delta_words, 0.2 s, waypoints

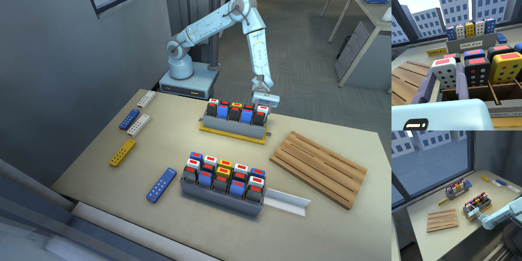R 225 494 538, -33 0 -94, -94 -4 33, 39. Base. Camera 624, -4 75 66, 100 5 0

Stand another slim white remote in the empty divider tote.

R down 7 tipaway 0 close 39 B500500500
